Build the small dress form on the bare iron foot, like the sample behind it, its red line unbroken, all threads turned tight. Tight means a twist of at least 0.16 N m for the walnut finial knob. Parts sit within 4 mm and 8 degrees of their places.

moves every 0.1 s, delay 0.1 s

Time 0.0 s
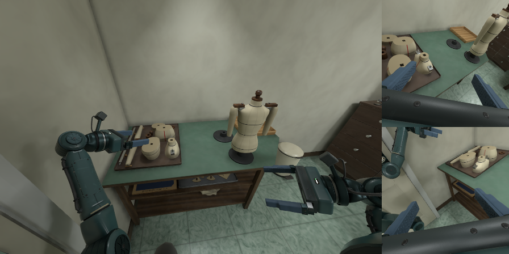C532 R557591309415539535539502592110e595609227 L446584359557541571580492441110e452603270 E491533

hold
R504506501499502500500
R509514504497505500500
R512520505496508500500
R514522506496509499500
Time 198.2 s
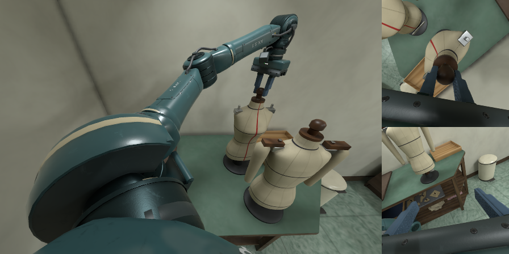C536 R603601196515542589598509480110e527609140 L571553377500600499446500584030e507524348 E561537

L500499499500500500511
hold
hold
hold
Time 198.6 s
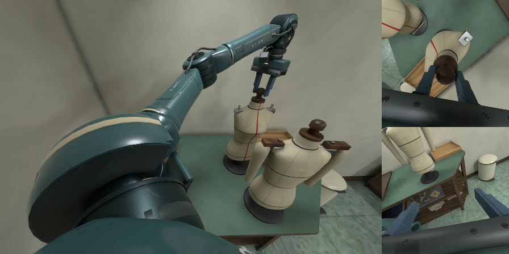C536 R603601196515542589598509480110e527609141 L571553376500600499446500584041e507524348 E561537

L500500500500487500500e500496500
L500500500500465500500
L499500500500451500500
L499501500500447500500
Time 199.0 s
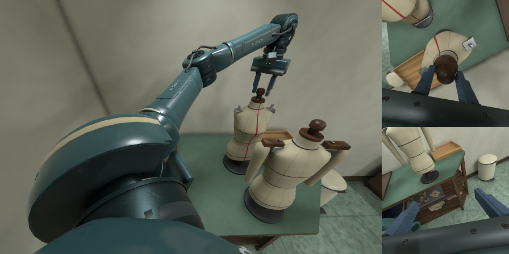C536 R603601196515542589598509480110e527609141 L571553376500600499420500561041e506523348 E561537

L500501500500446500500
L500500500500445500500
L500500500500445500500
L500500500500446500500
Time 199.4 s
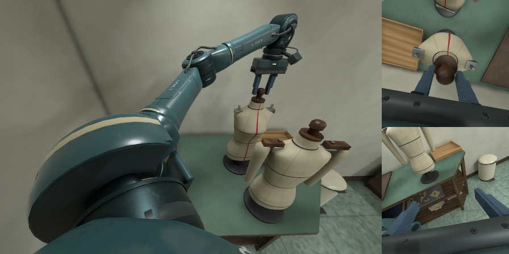C536 R603601196515542589598509480110e527609141 L571553376500600500402500482041e506523348 E561537

L500500500500446500500
L500500500500446500500
L500500500500446500500
L500500500500446501500
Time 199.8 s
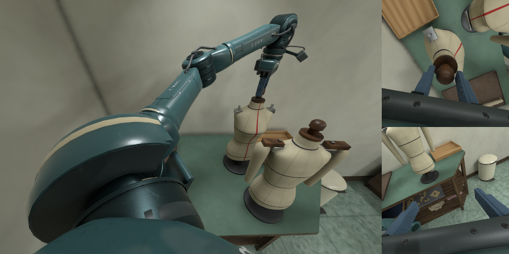C536 R603601196515542589598509480110e527609140 L571553376500600500447500415041e506523348 E561537

L500500500500446501500
L500500500500446500500
L500500500500445500500e497497499
L500500501500445500500
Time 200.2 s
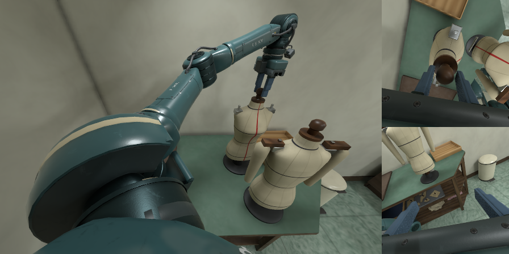C536 R603601196515542589598509480110e527609140 L571553376500600499527499404041e506523348 E561537

L500500500500446500500
L500500500500446500500
L500500500500446500500
L500500500500446500500
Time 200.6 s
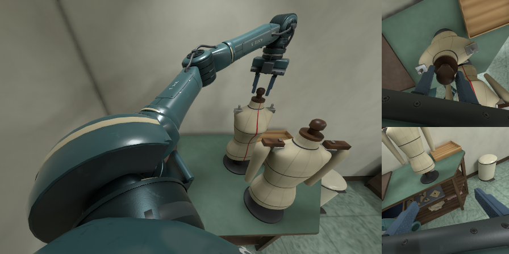C536 R603601196515542589598509480110e528609140 L571553377500600499589500455041e506522348 E561537

L500500500500446501500
L500500500500446501500
L500500500500446500500
L500500500500445500500
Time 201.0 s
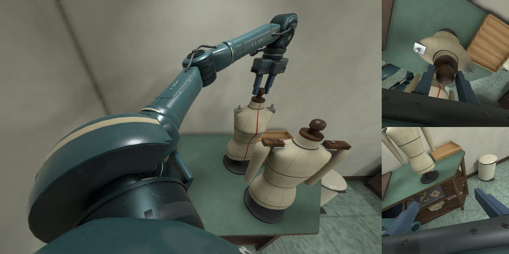C536 R603601196515542589598509480110e527609140 L571553377500600499593500536041e506522348 E561537

L500500500500445501500
L500500500500446501500
L500500500500446500500
L500500500500446500500
